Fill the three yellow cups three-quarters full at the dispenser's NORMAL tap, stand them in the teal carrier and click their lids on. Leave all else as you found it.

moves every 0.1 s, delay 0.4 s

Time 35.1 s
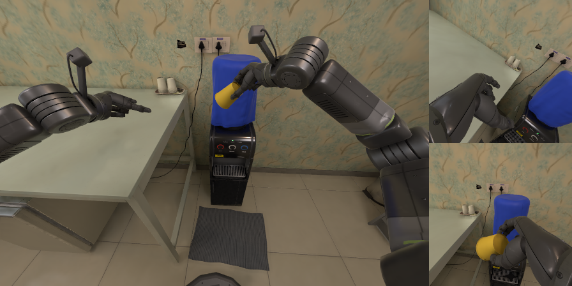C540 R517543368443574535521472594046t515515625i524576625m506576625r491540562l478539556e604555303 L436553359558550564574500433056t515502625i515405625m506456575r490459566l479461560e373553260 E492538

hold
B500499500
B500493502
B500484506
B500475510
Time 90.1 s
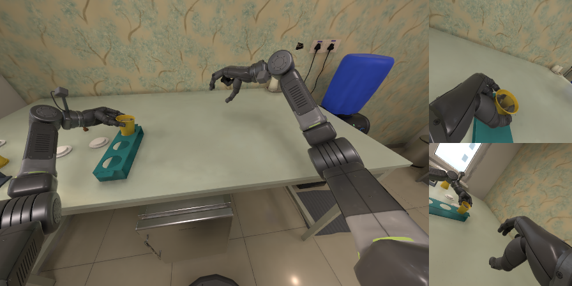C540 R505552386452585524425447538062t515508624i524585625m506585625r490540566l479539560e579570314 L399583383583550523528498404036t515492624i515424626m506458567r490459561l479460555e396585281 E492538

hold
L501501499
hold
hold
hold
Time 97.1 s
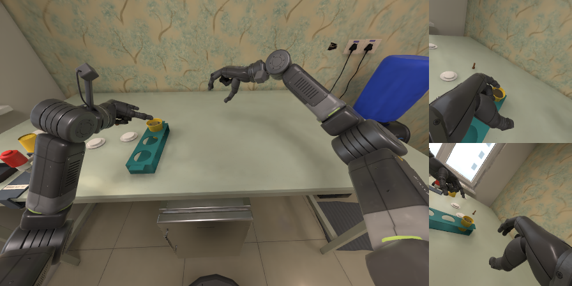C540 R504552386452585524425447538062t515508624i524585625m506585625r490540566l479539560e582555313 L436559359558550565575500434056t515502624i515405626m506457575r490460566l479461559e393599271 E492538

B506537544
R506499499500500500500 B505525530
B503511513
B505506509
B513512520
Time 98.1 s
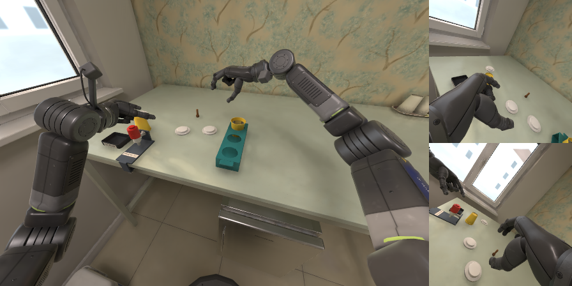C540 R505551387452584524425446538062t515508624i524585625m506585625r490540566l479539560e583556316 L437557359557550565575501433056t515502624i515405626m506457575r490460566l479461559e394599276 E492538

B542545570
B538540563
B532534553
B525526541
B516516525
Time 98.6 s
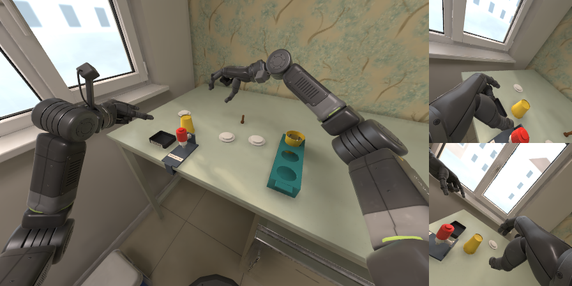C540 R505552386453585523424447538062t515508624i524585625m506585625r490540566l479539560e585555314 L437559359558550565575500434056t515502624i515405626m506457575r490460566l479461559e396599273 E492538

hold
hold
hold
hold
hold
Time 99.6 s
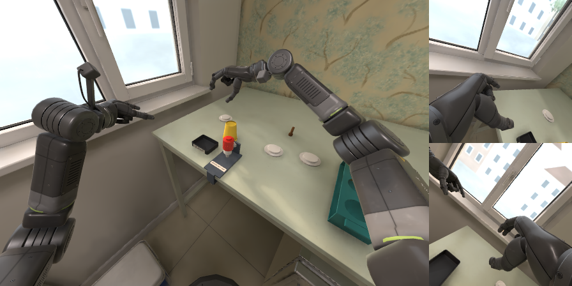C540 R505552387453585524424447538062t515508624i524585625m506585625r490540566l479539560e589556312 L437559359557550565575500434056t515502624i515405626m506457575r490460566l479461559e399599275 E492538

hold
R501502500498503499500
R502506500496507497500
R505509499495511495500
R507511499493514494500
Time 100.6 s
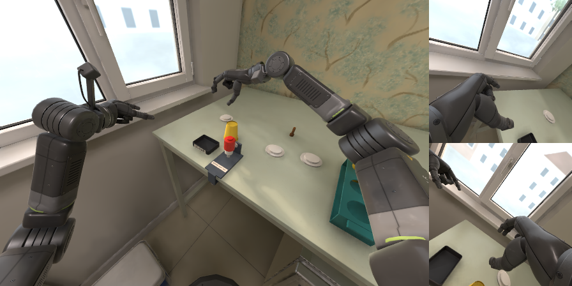C540 R508556387462590523429456554062t515508624i524585625m506585625r490540566l479539560e592552310 L437559359558550565575500434056t515502624i515405626m506457575r490460566l479461559e399599275 E492538

R507515501492516493500
R508514501492516493500e493490502
R508513501492516493500e491490503
R508513501492516494500e490489503
R507515501492516494500e488492504
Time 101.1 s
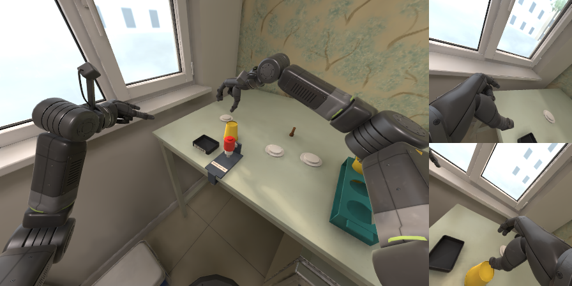C540 R512565387479596517443473578062t515508624i524585625m506585625r490540566l479539560e592548310 L437559359558550565575500434056t515502624i515405626m506457575r490460566l479461559e399599275 E492538

R508515501492516493500
R506511500493514494500
R506509500494511495500
R504508499495508496500
hold
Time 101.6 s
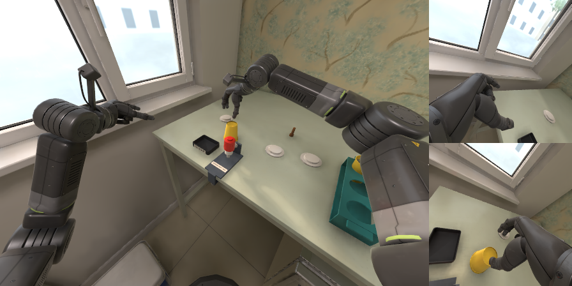C540 R517572388493599507465491593062t515508624i524585625m506585625r490540566l479539560e587543311 L437558359558550565575500434056t515502624i515405626m506457575r490460566l479461559e399599275 E492538

R501500499
hold
hold
hold
hold
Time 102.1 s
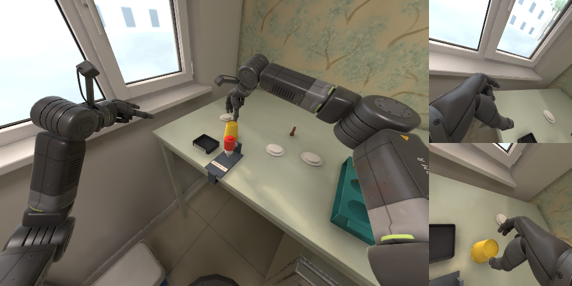C540 R519576388500600500479500598062t515508624i524585625m506585625r490540566l479539560e583542312 L437558359558550565575500434056t515502624i515405626m506457575r490460566l479461559e399599275 E492538

hold
R499499499
hold
R499499499
hold
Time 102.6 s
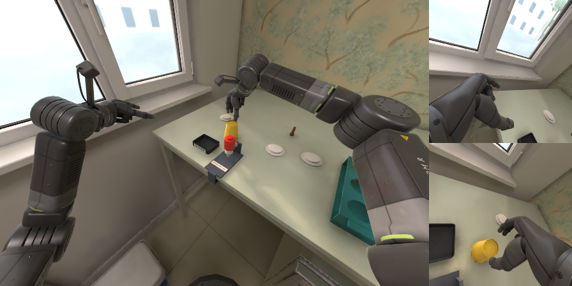C540 R519576388500600500478500598062t515508624i524585625m506585625r490540566l479539560e583542312 L437558359558550565575500434056t515502624i515405626m506457575r490460566l479461559e399599275 E492538

hold
R501510499
R502521499
R503529499
R501526499
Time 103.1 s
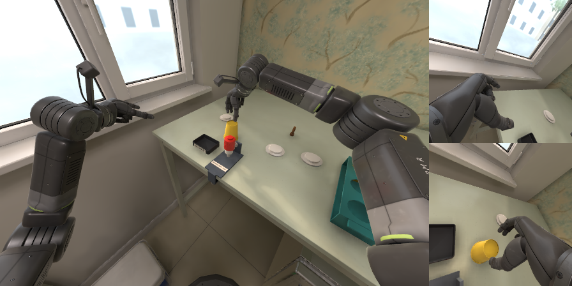C540 R519576388500600500478500598062t515508624i524585625m506585625r490540566l479539560e583542312 L437558359558550565575500434056t515502624i515405626m506457575r490460566l479461559e399599275 E492538

R501525498
R500520498
R500512499
hold
R500499499
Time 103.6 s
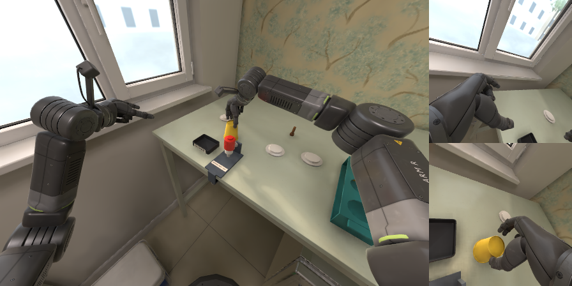C540 R519587388500600500478500598062t515508624i524585625m506585625r490540566l479539560e585548313 L437558359558550565575500434056t515502624i515405626m506457575r490460566l479461559e399599275 E492538

hold
hold
R501496499t500506500i500495500m500495500
R500493499 L500498499
R500490499i500495500m500495500
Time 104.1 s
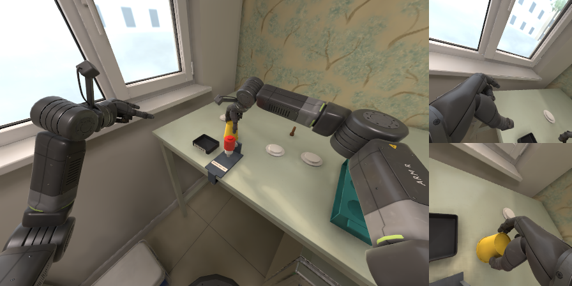C540 R519592388500600500478500598062t515508624i524585625m506585625r490540566l479539560e585549313 L437558359558550565575500434056t515502624i515405626m506457575r490460566l479461559e399599275 E492538

R500491499t500504500i500495500m500495500
R501491499t500504500i500495500m500495500 L500498499
R500491499t500499500i500495500m501500500
R500491499t500503500i500499500m500499500r500500499e499492500
R500490499t500504500r500500498l500500498e499492500
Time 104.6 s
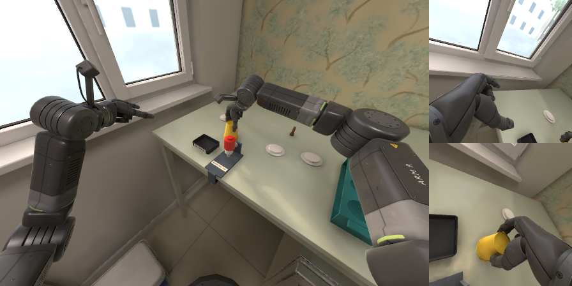C540 R519589388500600500478500598052t515513624i524580625m506581625r490540566l479539560e585548313 L437558359558550565575500434056t515502624i515405626m506457575r490460566l479461559e399598275 E492538

R500488499t501506500m500498500r500500497 L500498499
R500486498i500499500l501500497
R500482498i500498500r500501498
R500478499m500497499r500501498 L500498499
R500473499
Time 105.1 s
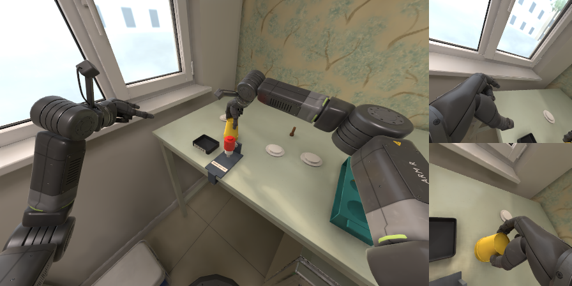C540 R519586388500600500478500598050t515514624i524578626m506579626r490540565l478539559e584546313 L437558359558550565575500434056t515502624i515405626m506457575r490460566l479461559e399599275 E492538

R500468498500501501500 L500497499
R500461496501502503500
R501457493503503506500
R501464488505505510500e515489491
R502476483506507514500 L501498499
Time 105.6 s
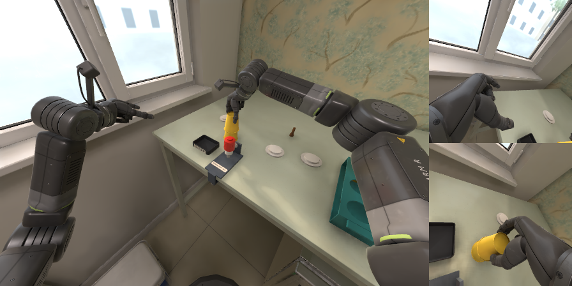C540 R519578388500600500478500598049t515514625i524578626m507578625r490541562l479539556e583543313 L437558359558550565575500434056t515502624i515405626m506457575r490460566l479461559e399599275 E492538

R502483480507508517500
R502485480507508518500
R501486481507508517500
R500485481507508517500
R500484480507508517500 L499498499
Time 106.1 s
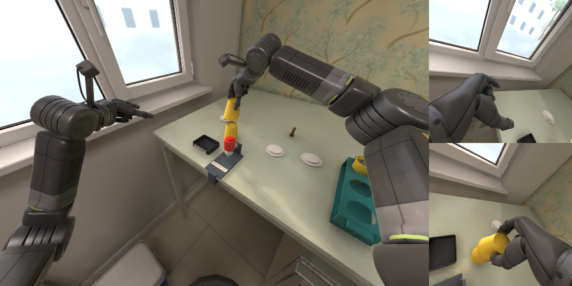C540 R519560384485599507487491599048t515515624i524578626m507578625r490541562l479539556e591538308 L437558359558550565575500433056t515502624i515405626m506457575r490460566l479461559e400598276 E492538

R500485480507507517500
R500486481507507517500t499504499i500498499m500498500l500501499
R499487482506507516500
R499489485505506513500 L500498499
R499492489503504509500
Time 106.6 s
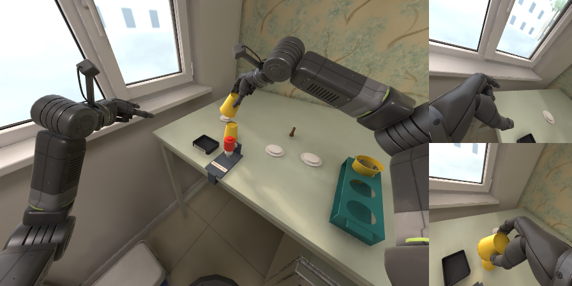C540 R518552375459588523506477597048t516515624i524578626m507578625r490541562l479539556e603543302 L437557359558550565575500433056t515502624i515405626m506457575r490460566l479461559e399598276 E492538

R500495494502502505500
Re503497497
hold
L500499499
hold
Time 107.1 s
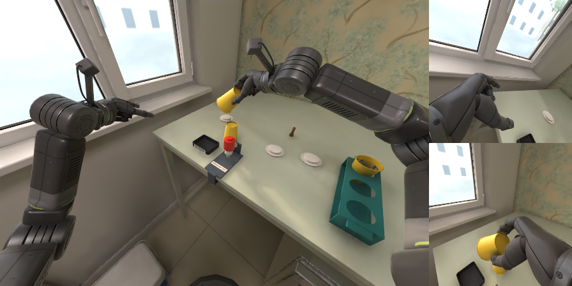C540 R518547369443575535521472594047t514516624i524577625m507578625r490541562l479540555e608546298 L437557360558550565575500434056t515502624i515405626m506457575r490460566l479461559e399598276 E492538

hold
hold
L499498499
Rt501503500
hold
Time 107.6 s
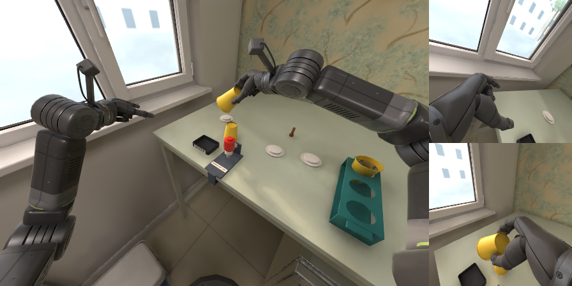C540 R518547369443574536521471593047t514516624i524577625m507578625r490541562l479540555e608545298 L437557360558550565575500434056t515502624i515405626m506457575r490460566l479461559e399598276 E492538

hold
B499499500
B497497500
L500499498 B493494499
B489491498
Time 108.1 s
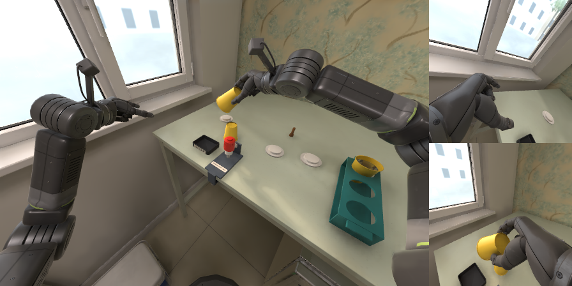C540 R518547369443574536521471593047t515516624i524577625m507577625r490541562l479540555e608545298 L437557360558550565575500433056t515502624i515405626m506457575r490460566l479461559e399598276 E492538

B484487498
B481484497
B478481497
B474478496
B470475496
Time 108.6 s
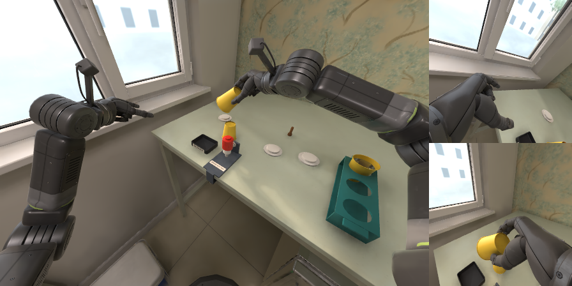C540 R518547368443574536521472593047t515516624i524577625m507577625r490541562l479540555e610545296 L437557359558550565575500433056t515502624i515405626m506457575r490460566l479461559e401598275 E492538

B467473495
B464470495
B460467495
B458465494
B455462494
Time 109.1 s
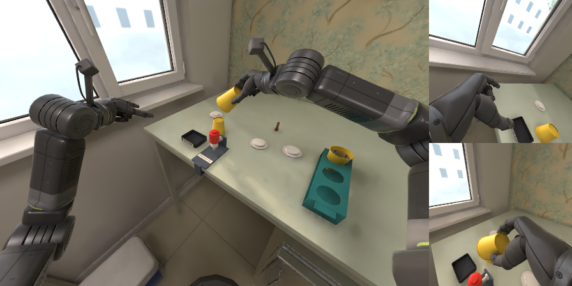C540 R518547368443574536521472593047t515516624i524577625m507577625r490541562l479540555e611545295 L437557359558550565575500433056t515502624i515405626m506457575r490460566l479461559e401598274 E492538

B453460493
B450458493
B447457492
B446456493
B445454493
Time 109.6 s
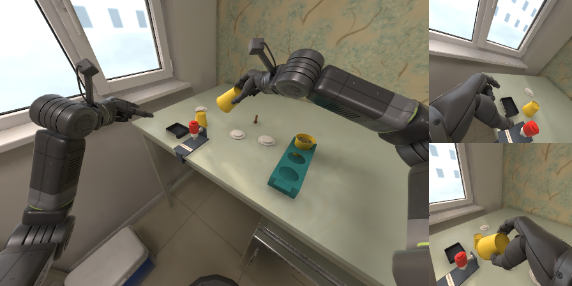C540 R518547369443574536521471593047t515516624i524577625m507577625r490541562l479540555e612545295 L437557359558550565575500433056t515502624i515405626m506457575r490460566l479461559e402598274 E492538

B444452492
B443452492
B441451491
B441451492
B439450491
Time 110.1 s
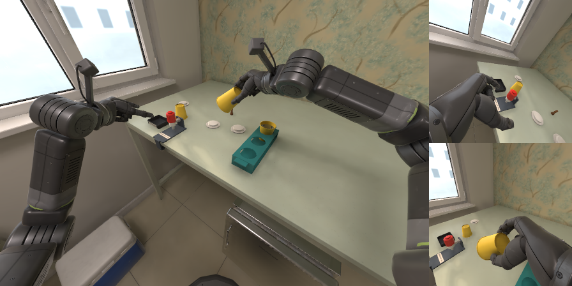C540 R518547369443574536521471593046t515516624i524577625m507577625r490541562l479540555e612545295 L437557360558550565575500434056t515502624i515405626m506457575r490460566l479461559e402598274 E492538

B439450492
B440450492
B440449492
B442451492
B443453492
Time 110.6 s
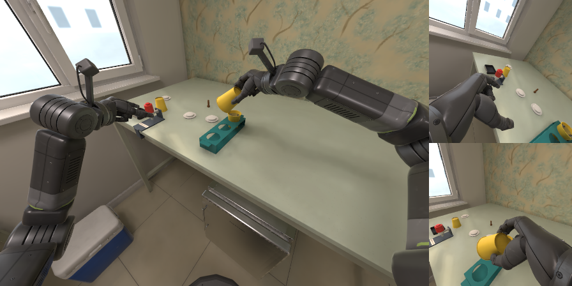C540 R518547369443574536521471593046t515516624i524577625m507577625r490541562l479540555e612545295 L437557360558550565575500433056t515502624i515405626m506457575r490460566l479461559e402598274 E492538

B443453492
B445454492
B445454492
B448456493
B450459493
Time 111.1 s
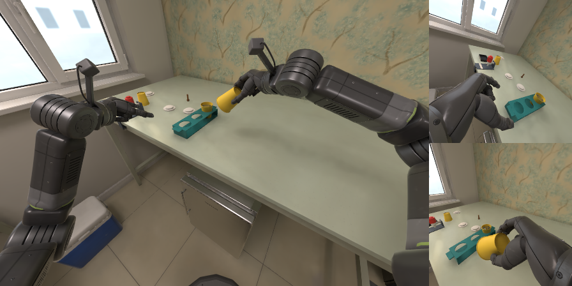C540 R517547369443574536521472593046t515516624i524577625m507577625r490541562l479540555e611545295 L437557360557550565575500434056t515502624i515405626m506457575r490460566l479461559e402598274 E492538

B453461493
B455463494
B458465494
B461467495
B465470495
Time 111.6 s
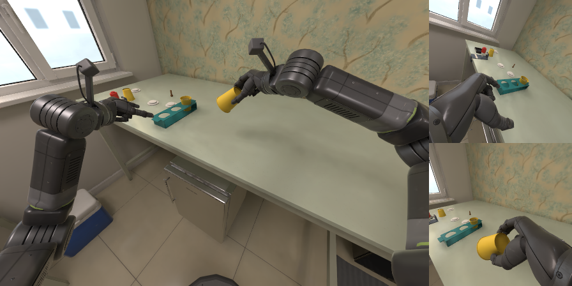C540 R518547369443574536521471593046t515516624i524577625m507577625r490541562l479540555e610545296 L437557360557550565575500434056t515502624i515405626m506457575r490460566l479461559e401598274 E492538

B468473496
R497500501 B470475495
B474479496
B477481497
B481484498
